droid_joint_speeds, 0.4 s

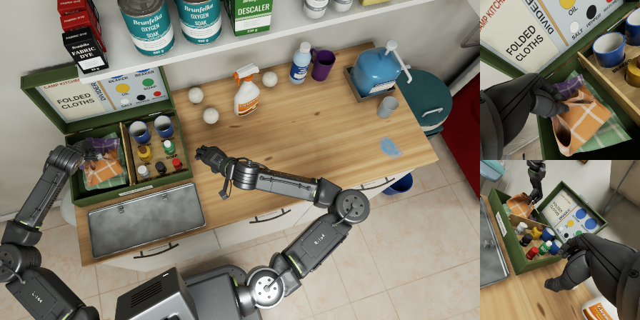R joints 97 73 -93 133 61 -42 41, 482 -162 1071, 29 19 -94, 78 53 35, 53, tips 13 7 105, 18 72 105, 3 72 105, -10 73 102, -23 72 93. L joints 89 41 -83 83 69 -72 48, 637 196 1024, -10 -6 -99, -99 -4 10, 0, tips 14 -34 105, 19 -44 106, 7 -41 107, -11 -38 102, -23 -39 92. Torso joints 719. Base. Camera 86 -142 2077, 35 -12 -93, -30 -95 1

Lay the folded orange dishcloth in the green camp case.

[0.01, 0.00, -0.02, 0.00, -0.01, 0.01, 0.01, 0.34, 0.000, 0.000, 0.000, 0.000, 0.000, 0.000, 0.000, 0.000, 0.000, 0.000, 0.000, 0.000, 0.000, 0.000, 0.000, 0.04, -0.28, -0.14, -0.64, 0.39, -0.01, -0.30, 1.00, 0.000, 0.000, 0.000, 0.000, 0.000, 0.000, 0.000, 0.000, 0.000, 0.000, 0.000, 0.000, 0.000, 0.000, 0.000, 0.002, 0.000, 0.000, 0.000]
